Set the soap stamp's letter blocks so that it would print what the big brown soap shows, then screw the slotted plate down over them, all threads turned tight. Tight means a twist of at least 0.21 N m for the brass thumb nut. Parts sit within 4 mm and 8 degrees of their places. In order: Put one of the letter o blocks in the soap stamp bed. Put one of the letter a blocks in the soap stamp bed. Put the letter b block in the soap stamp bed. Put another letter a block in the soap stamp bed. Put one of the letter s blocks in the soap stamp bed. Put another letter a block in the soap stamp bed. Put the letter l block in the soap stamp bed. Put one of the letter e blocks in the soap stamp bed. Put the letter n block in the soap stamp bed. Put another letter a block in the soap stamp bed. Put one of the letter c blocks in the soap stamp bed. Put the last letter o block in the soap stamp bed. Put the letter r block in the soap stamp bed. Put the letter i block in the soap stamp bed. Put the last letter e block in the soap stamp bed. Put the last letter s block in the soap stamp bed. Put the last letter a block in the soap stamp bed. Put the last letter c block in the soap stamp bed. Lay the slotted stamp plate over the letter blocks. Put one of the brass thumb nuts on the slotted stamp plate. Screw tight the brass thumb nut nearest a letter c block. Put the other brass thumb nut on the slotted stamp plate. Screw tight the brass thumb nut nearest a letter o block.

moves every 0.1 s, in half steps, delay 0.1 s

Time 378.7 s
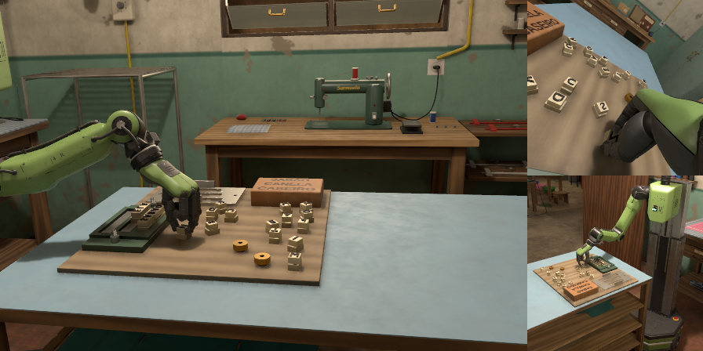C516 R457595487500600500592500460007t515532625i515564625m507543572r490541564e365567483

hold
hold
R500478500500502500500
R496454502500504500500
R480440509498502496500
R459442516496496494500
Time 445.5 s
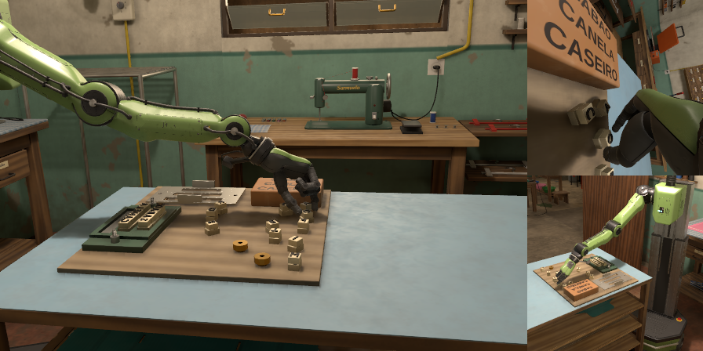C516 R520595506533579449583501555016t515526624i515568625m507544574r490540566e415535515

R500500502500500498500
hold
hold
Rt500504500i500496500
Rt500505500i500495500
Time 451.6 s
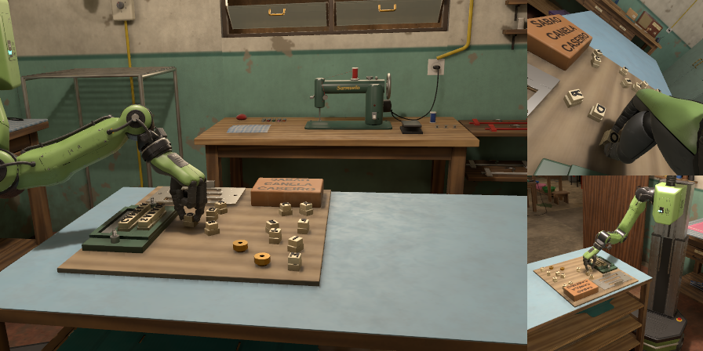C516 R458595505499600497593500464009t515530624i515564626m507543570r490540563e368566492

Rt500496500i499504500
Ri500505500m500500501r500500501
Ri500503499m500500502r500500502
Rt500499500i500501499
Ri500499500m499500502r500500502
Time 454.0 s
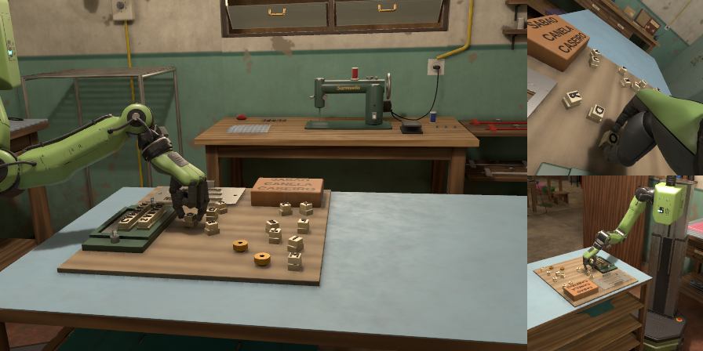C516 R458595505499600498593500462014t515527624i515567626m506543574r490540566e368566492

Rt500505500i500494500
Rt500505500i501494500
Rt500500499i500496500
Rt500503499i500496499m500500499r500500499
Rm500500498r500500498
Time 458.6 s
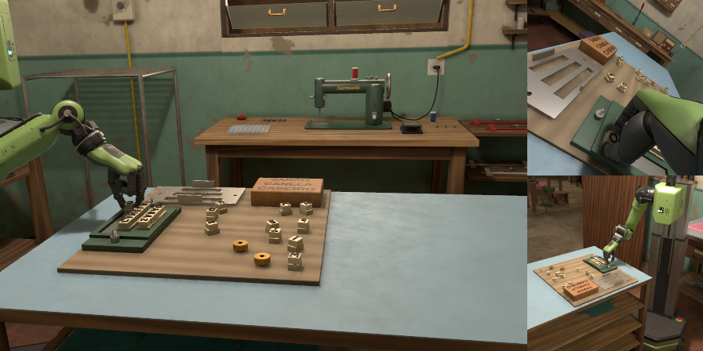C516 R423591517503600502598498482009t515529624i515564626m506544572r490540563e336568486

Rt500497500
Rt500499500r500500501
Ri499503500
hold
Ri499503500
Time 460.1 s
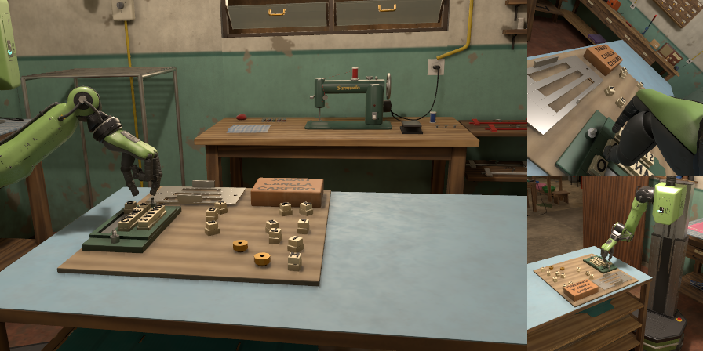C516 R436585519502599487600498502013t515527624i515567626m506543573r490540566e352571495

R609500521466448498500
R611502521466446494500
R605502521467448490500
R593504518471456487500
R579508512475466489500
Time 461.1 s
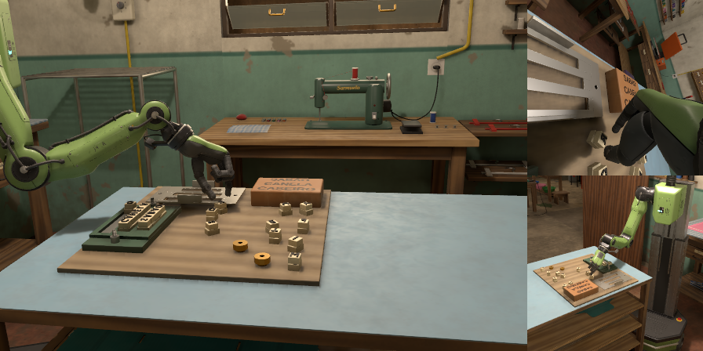C516 R473590524527587458583501556013t515528624i515567626m506543574r490540566e374569511

hold
R496508502485480487500t500498500i500501500
R494518502473464477500
R492528502477470479500
R496528502487484487500
R500522502494492494500
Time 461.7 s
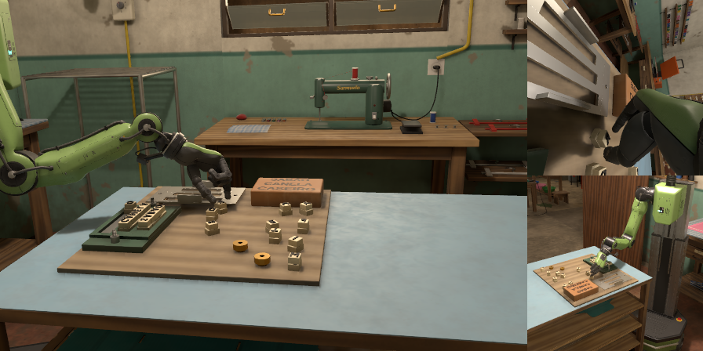C516 R472593525546576454571500570015t514526624i515568626m506543574r490540566e366571509

hold
hold
hold
hold
hold
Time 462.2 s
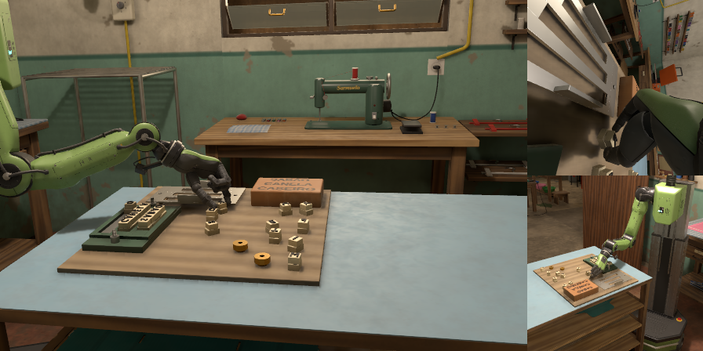C516 R473595525548574454569500572015t514526624i515568626m506543574r490540566e365571509

hold
R500498500
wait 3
Rt501505500i501494500
hold
Rt500505500i500494500
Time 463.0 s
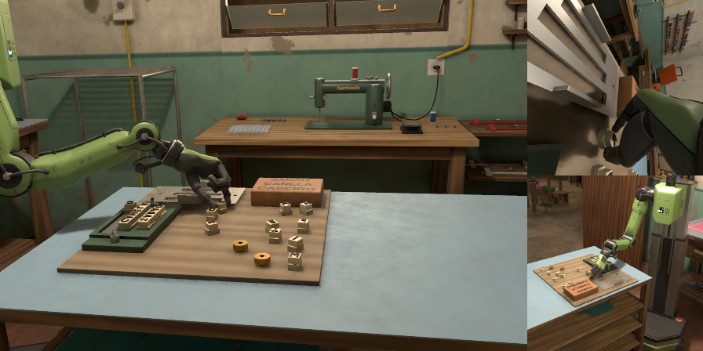C516 R473595525548574453569500572011t515528624i515565626m506543574r490540566e366571509

Rt500504500i500494500
Rt500502500i500496499
Rt501502499m500500498r500500498
Rm500500497
Rt500503499r500500497
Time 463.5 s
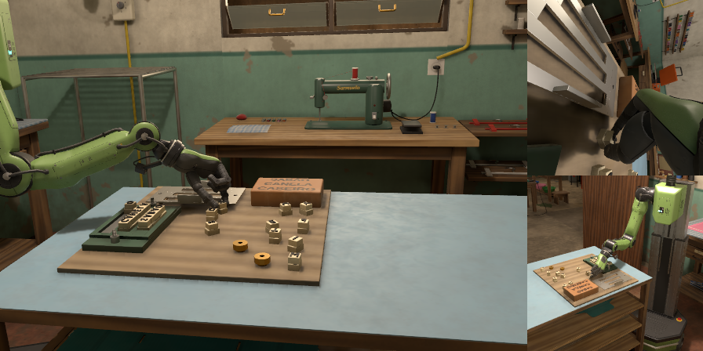C516 R473595525548574453569500572009t515529625i515561626m506544573r490540565e366571509

Rm500500498
hold
hold
R504498500515518513500
R508498498531538525500
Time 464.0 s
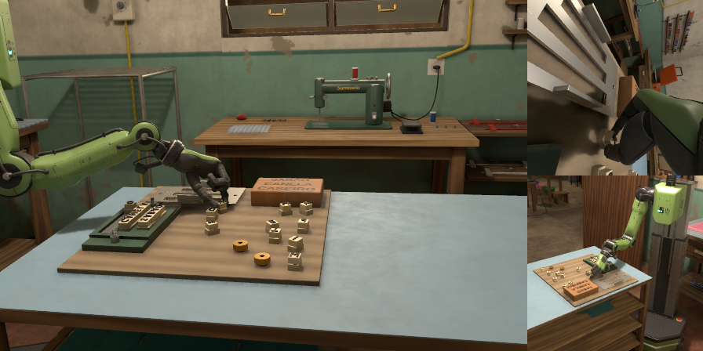C516 R472595525547575454570500571009t515529624i515561626m506544571r490540563e367571510

R510496498537546528500
R508498498535548524500
R506498496537552520500
R506498494537554514500
R506498492535554510500
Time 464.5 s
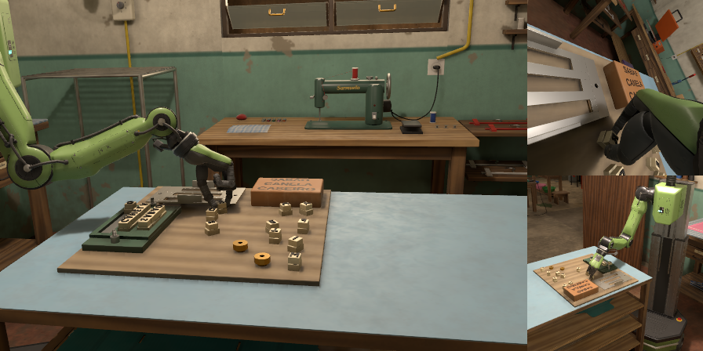C516 R473595525511595471594500534009t514529624i515561626m506544571r490540563e378567511

R504498492534554506500
R502500494536554502500
R500500494536554498500
R498500492538556494500
R498500492538554492500
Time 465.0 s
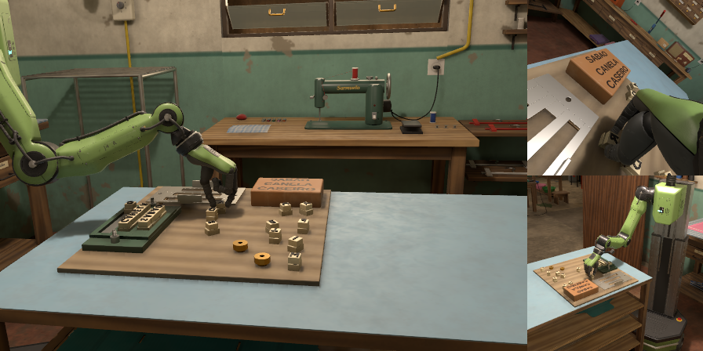C516 R473595524501600501599499484009t514529624i515561626m506544571r490540563e379566508

R496502494537550488500
R496502494537546484500
R496502496525530489500
hold
hold
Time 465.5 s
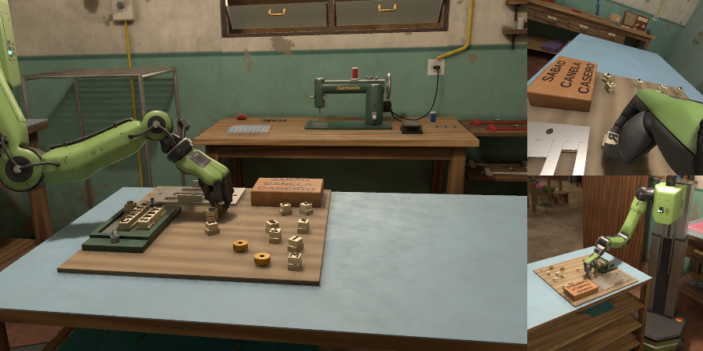C516 R473595524516595527586500449009t514529624i515561626m506544571r490540563e374568504

hold
Rt501501500i500499500
Rt500501500i500501500
Rt500499500i500502500
Rt500497500i500503500
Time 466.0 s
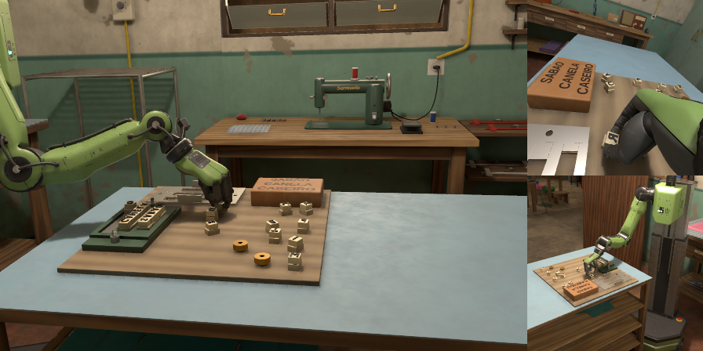C516 R473595524516595527586500449010t514529625i515562626m506544571r490540563e374568504

Rt500496500i500504500
Rt500496500i499504500
Rt500499500i499504500m500500502r500500502
hold
Rt501501500i500501500m500500502r500500503
Rm500500502
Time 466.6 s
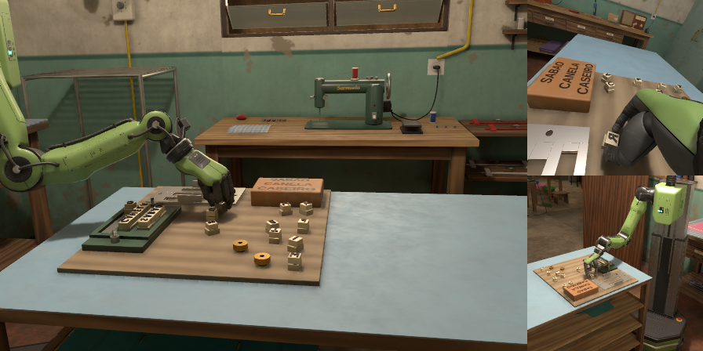C516 R473595524515595527586500449016t514525624i515568626m507544573r490540565e374568504

R500496500
R500490500
R502482500492492502500
R502478502480478509500
R504480506469460514500
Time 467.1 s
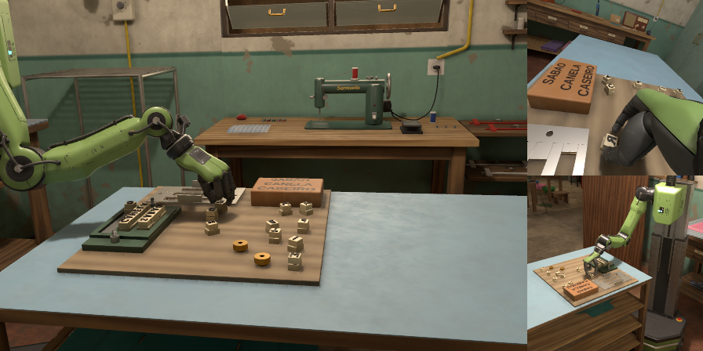C516 R473592524511597521590499456015t515525624i515568626m507544574r490540566e377567505

R504488510459446514500
R502496510454436510500
R500500510454432506500
R498500508454430500500
R496500508454432494500
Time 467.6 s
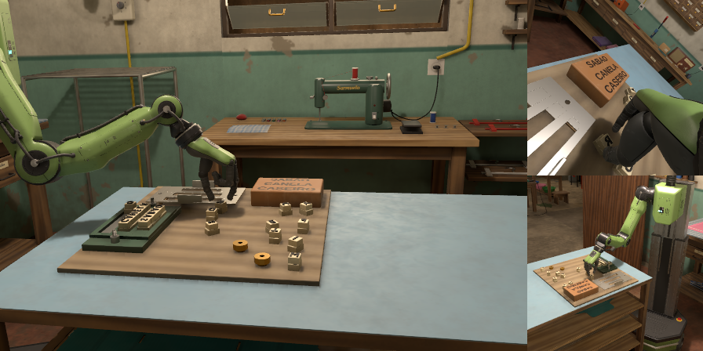C516 R473591524504598479598499518015t515525624i515568626m507544574r490540566e381566510

R492502508455432488500
R492502506455434482500
R492502504463450484500
R496502502482476491500
R500500502
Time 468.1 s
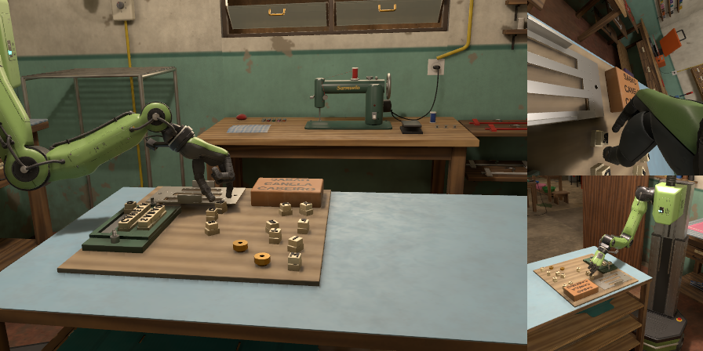C516 R473590525528587459583500556015t515525624i515568626m507544574r490540566e374569511

R500502502500500500500
hold
R498502500492488492500
R494506502475468479500
R490516504469460473500
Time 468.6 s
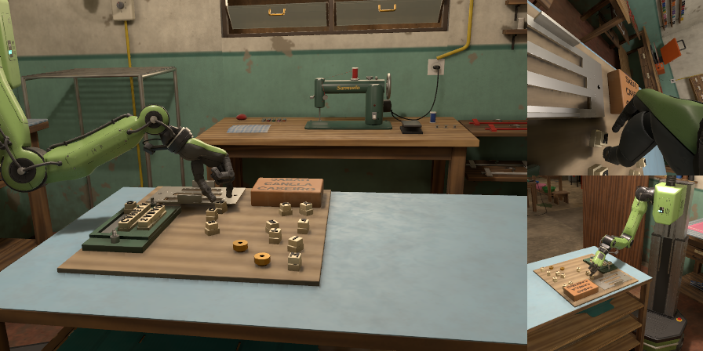C516 R473591525538581455576500565015t515525624i515568626m507544574r490540566e370570510

R492528504475470477500
R496526502487482485500
R500514502
R500504502498498498500
hold
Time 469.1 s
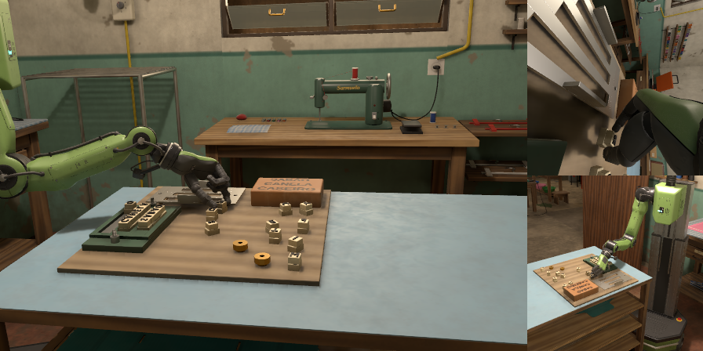C516 R473595525555569453565500576015t515525624i515568626m507544574r490540566e363572509

R500500500
Rt500505500i500494500
hold
Rt500505500i501493500
Rt500505500i501493500
Rt500503499i501495499m500500499r500500499
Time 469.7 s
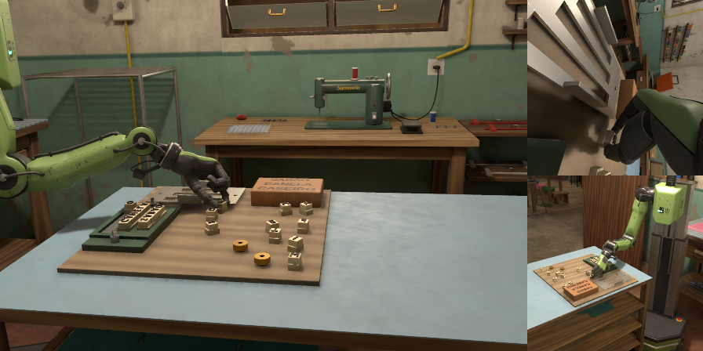C516 R473595525555569453565500576009t515529625i515563626m507544574r490540566e363572509

Rm500500498r500500498
Ri500497498m500500497
Rr500500498
hold
hold
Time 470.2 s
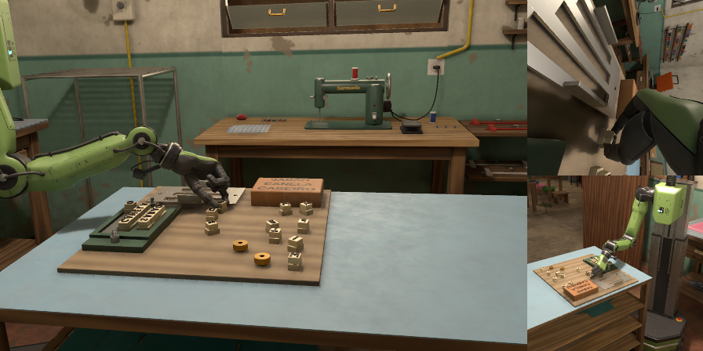C516 R473595525555569453565500576009t515529624i515562626m507544571r490540563e363572509

R504498500515516513500
R508498500529534529500
R510496498535542530500
R508496498535546526500
R506498496535548522500
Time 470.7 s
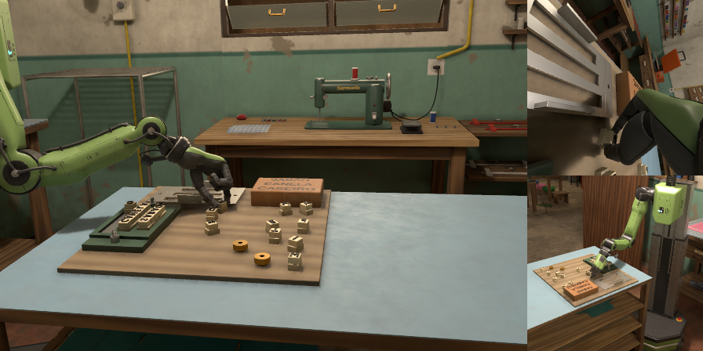C516 R473595525531586459581499558009t515529624i515562625m507544571r490540563e373569511

R506498496535548518500
R504498496535550514500
R504498494535552510500
R504498494534552506500
R502500494534552504500
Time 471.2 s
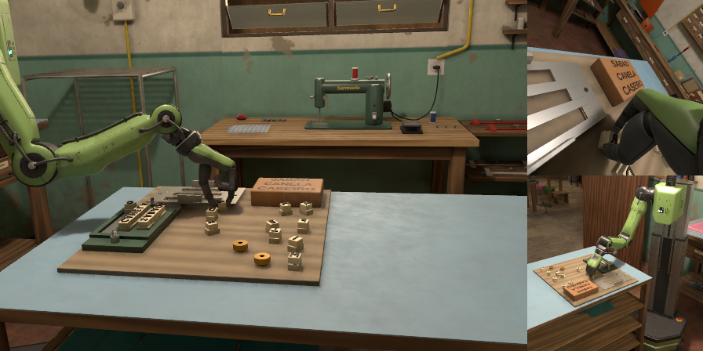C516 R473595525502599485599499510009t515529624i515562625m507544571r490540563e380566510

R500500492534552500500
R500500492534552496500
R498502494536552492500
R498502494536548490500
R498502496522530493500
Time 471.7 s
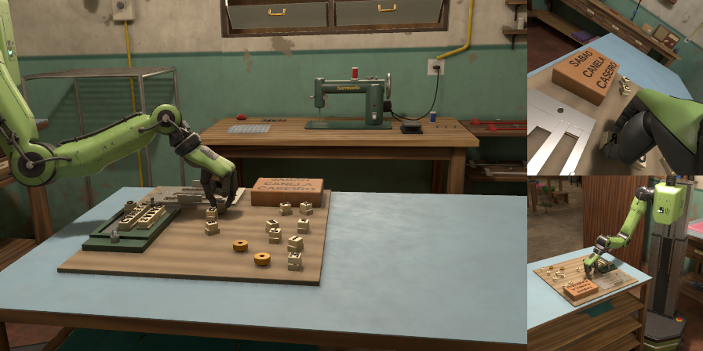C516 R473595525505599513595500468009t515529624i515562625m507544571r490540563e378567507

hold
R500500500
R500500500500500500500t502503499m500500499r500500499
hold
Rt501502500i500498500
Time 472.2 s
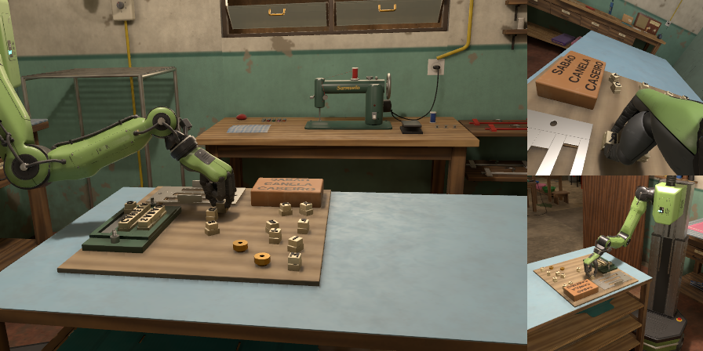C516 R473595524508598519591500459009t516529624i515562625m507544571r490540563e377567506

Rt499501500i500499500r500500501
Rt499499500i500501500m500500501r500500501
Rt499498500i500502500
Rt499496500i500504500
hold
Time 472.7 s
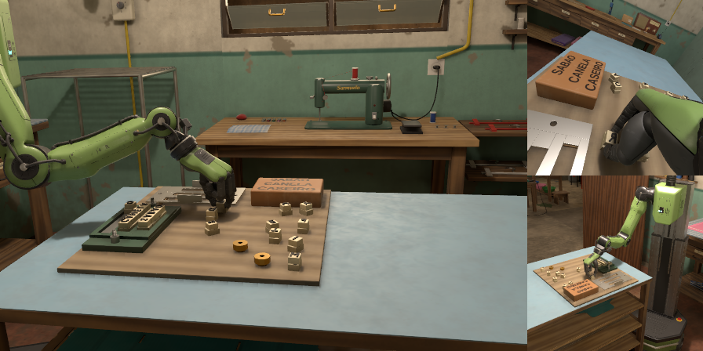C516 R473595524508598519591500459011t515528624i515563626m507544571r490540563e377567506

Rt500499500i500504500m500500501r500500501
Rm500500502r500500502
hold
Rr500500502
R500498500m499500501
R500492500
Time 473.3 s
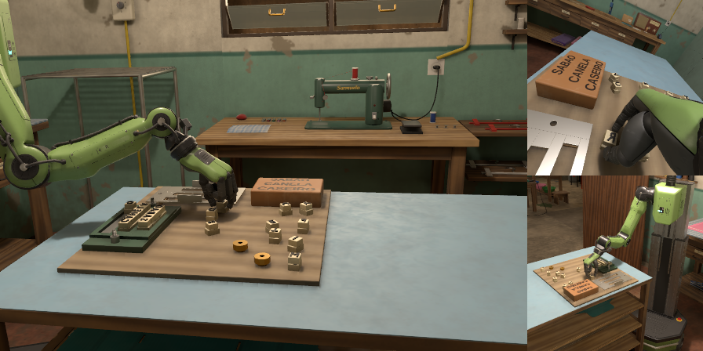C516 R473595524508598519591500459015t515526624i515568626m507544573r490540565e377567506

R500486500498498500500
R500480502492492502500
R502478502486482505500
R502484506476468507500
R502492506472460507500
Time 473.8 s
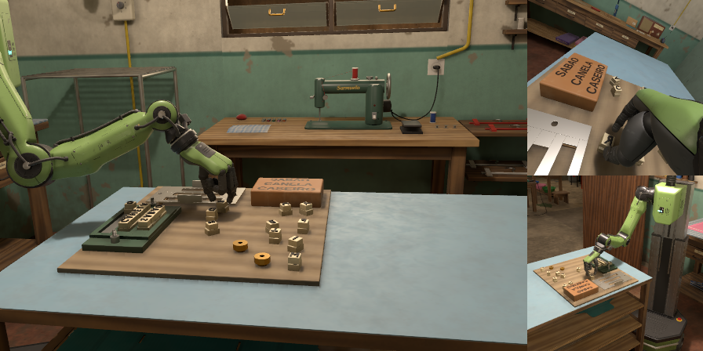C516 R473591524505599512595499468015t515526624i516568626m506544574r490540566e380566508

R502498504480472505500
hold
hold
hold
R498502500514520497500
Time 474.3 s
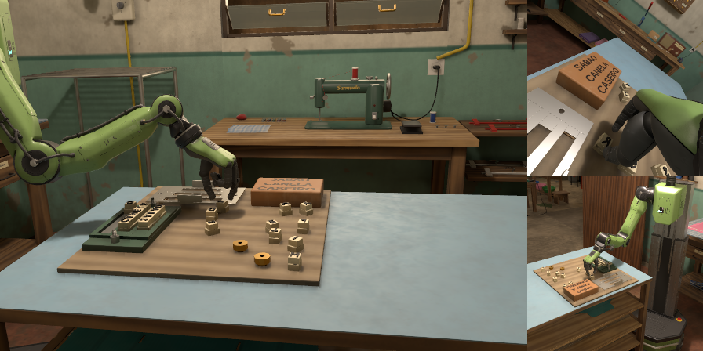C516 R474591524501600501599500484015t515526624i516568626m506544574r490540566e381565509

R498506500528538495500
R498518500526532493500
R500526500514518495500
R500520500
R500506502502502500500
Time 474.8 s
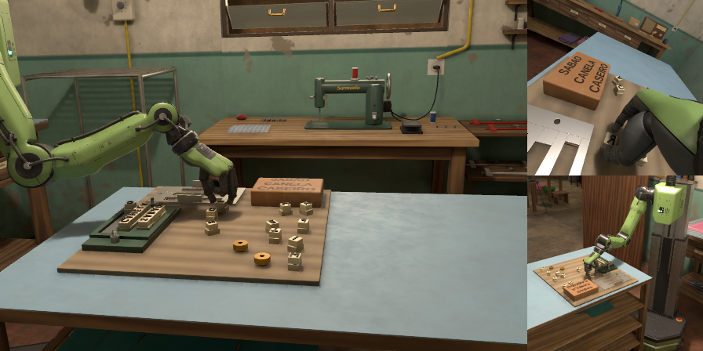C516 R474594525506598517593500464015t515526624i516568626m506544574r490540566e378567507

hold
hold
Rt500504500i500495500
Rt500505500i500494500
Rt500505500i500494500
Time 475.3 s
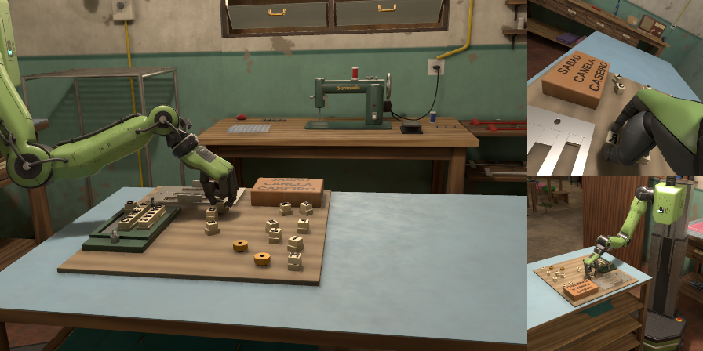C516 R474595525506598517593500463010t515529624i516564626m506544574r490540566e378567507

Rt500504500i500494500
Rt500501500i500497499
Rt500502499i500496498m500500499r500500499
Rm500500498r500500498
Ri500498499m500500497r500500497
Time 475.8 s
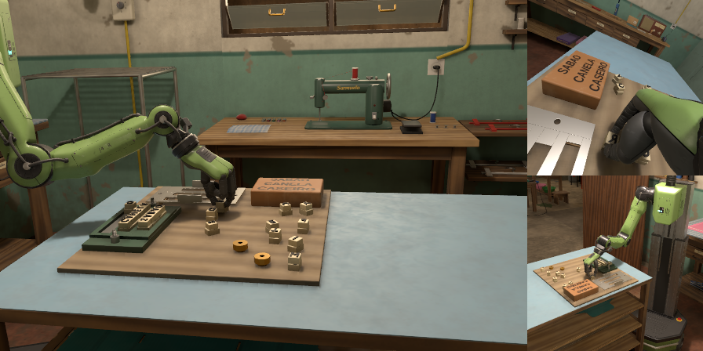C516 R474595525506598517593500463009t515529624i515561625m506544573r490540565e378567507

hold
hold
R502500502486480503500
R502502506470460507500
R502502508466450508500
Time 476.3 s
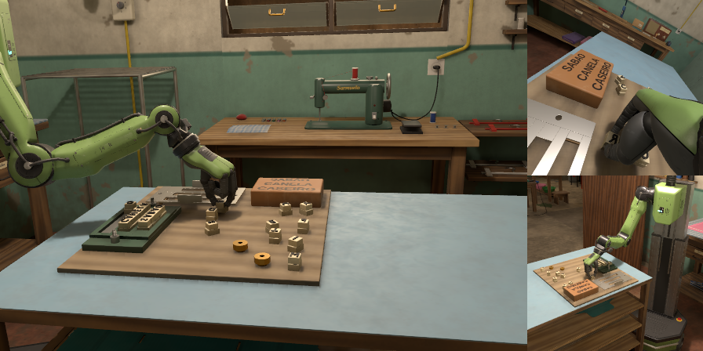C516 R474595525502600508597500477009t515530624i515562625m506544571r490540563e380566509

R500502506468452506500
R500502504480470503500
hold
hold
R500478500
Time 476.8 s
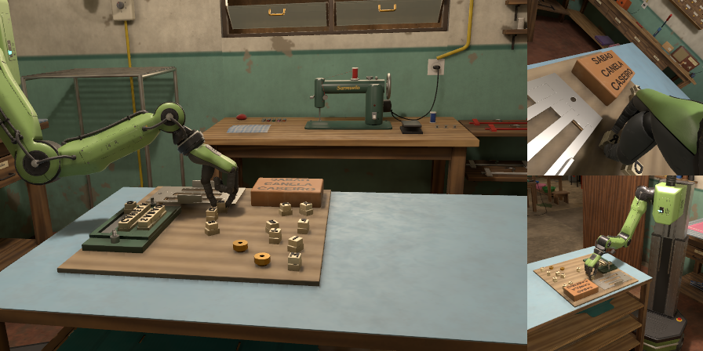C516 R474595526499600492600500499008t515530624i515562625m506544571r490540563e381566510

R496454500500504500500
R484438495502506498500
R461438490502510496500
R429460479504512494500
R402486471504514492500
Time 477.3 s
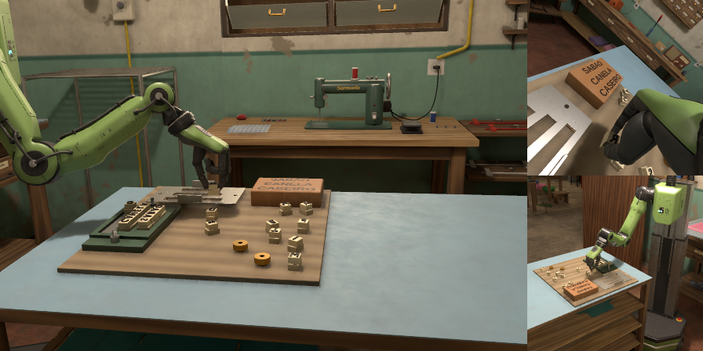C516 R466582523502600494600497493009t515530624i515562625m506544571r490540563e378567506

R388500469506514492500
R388500469506514492500
R389502471506512492500
R392502471504508492500
R405500475504504494500
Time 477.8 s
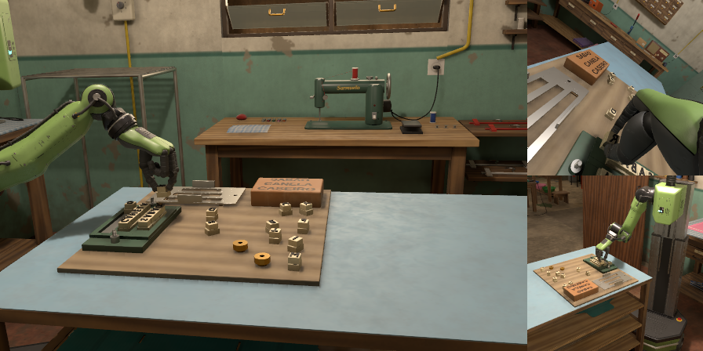C516 R437582515510599498598489482009t515530624i515562625m506544571r490540563e350568487

R419502480504500494500
R439508485502496496500
R459512490502494498500
R480508497
hold
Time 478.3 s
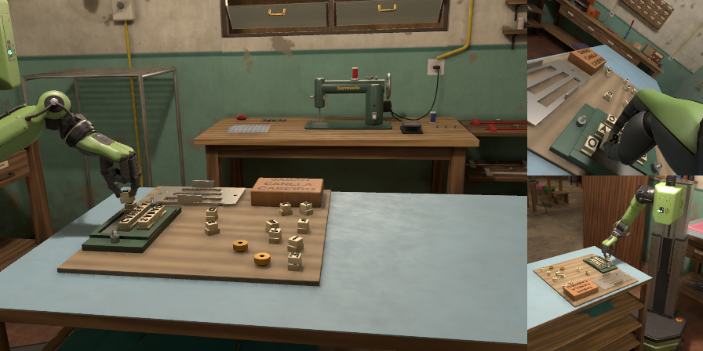C516 R423583511514599500598486483009t515530624i515562625m506544571r490540563e335560472

hold
hold
R498512498502498500500
R498522498504498500500
R498526498506500500500
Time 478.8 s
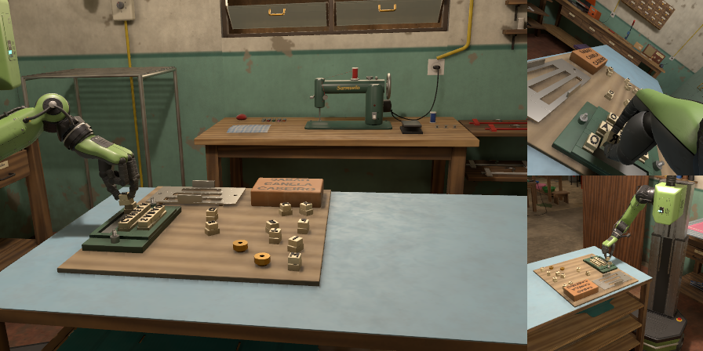C516 R422586511514599502598486484009t515530624i515562625m506544571r490540563e333559471

R500524500506500500500
R500520500504500500500
R500514500504500498500
R496508502504500498500
R494504502502500500500
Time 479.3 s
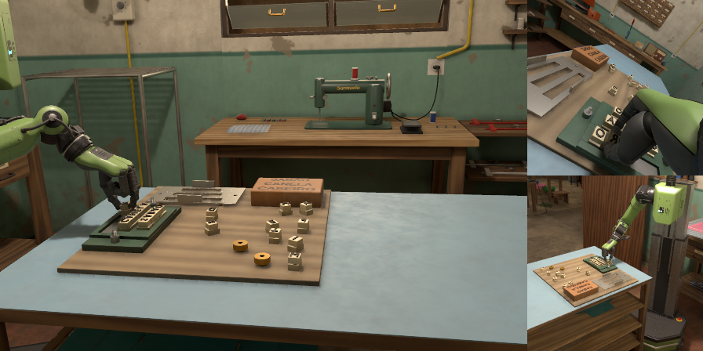C516 R422590512515599506598486483009t515530624i515562625m506544571r490540563e330558470

R498502506494500506500
R504504508487500513500
R508506508485500519500
R508506506487500519500
R504502502492500510500
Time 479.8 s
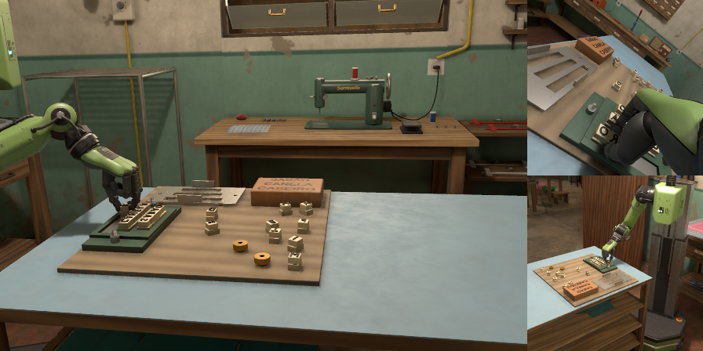C516 R423592513504600497599496484008t514530624i515562625m506544571r490540563e336565481

R502500500
hold
hold
Rm500500499
Rt500501500i500499500
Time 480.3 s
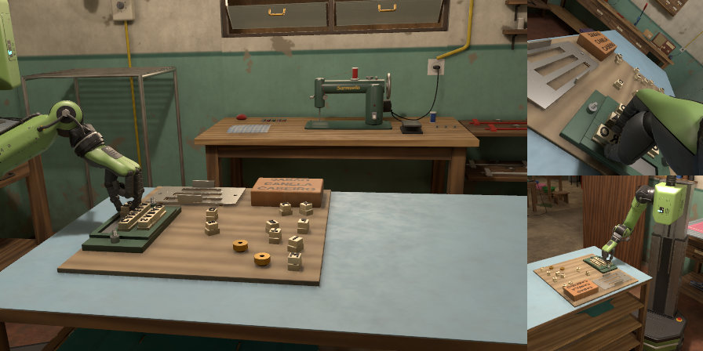C516 R423592513502600496599497484008t515530624i515562625m506544571r490540563e336566482

Rt500499500i500501500m500500501
Rt500498500i500502500m500500501
Rt500498500i500502500
hold
hold
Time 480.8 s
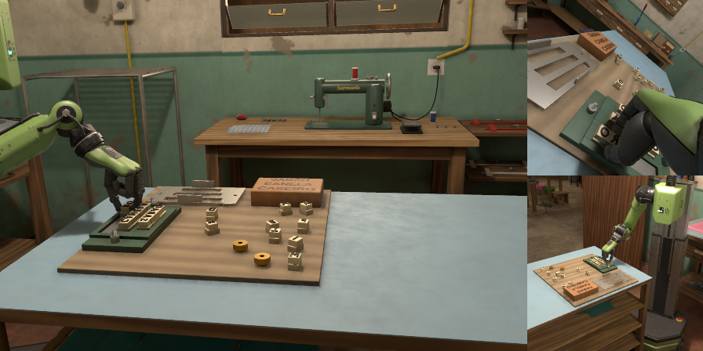C516 R423592513502600496599497484012t514528624i516563625m506544572r490540563e336566482

Ri499502500
hold
R500494500
R500488500498500500500
R500478502i500502500r500500501
R504472500498502498500m500499501r500500502
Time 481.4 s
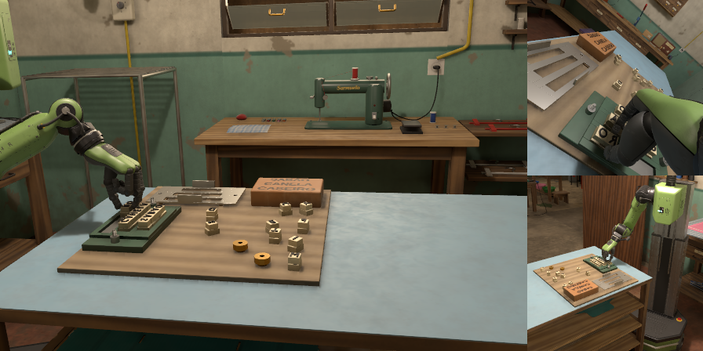C516 R423589513502600495599497484012t514527624i515565625m506544572r490540563e338566482

R520472491500510498500
R541478480502520498500t501500500m500500501r500500502
R570488467504528496500m500500501
R594498453504534496500m500500501
R608500447506536494500
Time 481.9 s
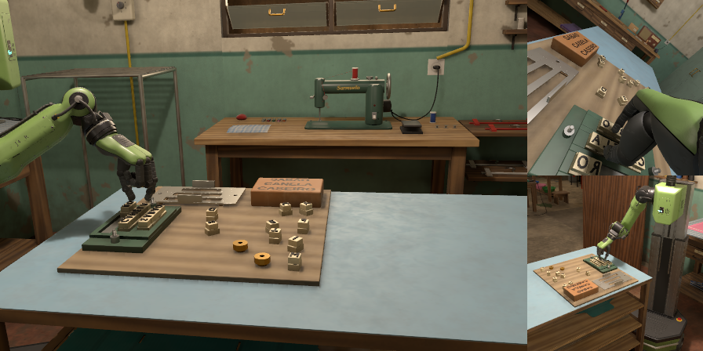C516 R437585506504600496594495465013t515527624i515566625m506544574r490540566e352565481

R613498443506534492500
R615498440504530492500
R615498438504524492500
R615500438504520490500
R615500440504516490500
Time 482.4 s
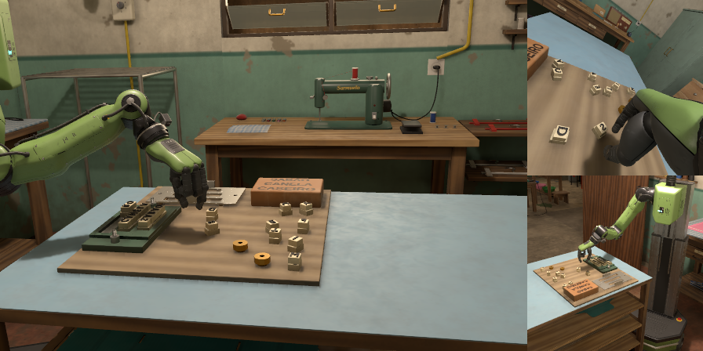C516 R467585491510599499581491442013t515527624i515566625m506544574r490540566e374560483

R617498440504512490500
R615498440504508490500
R613498441501504488500
R609500441501500488500
R598500447502500490500
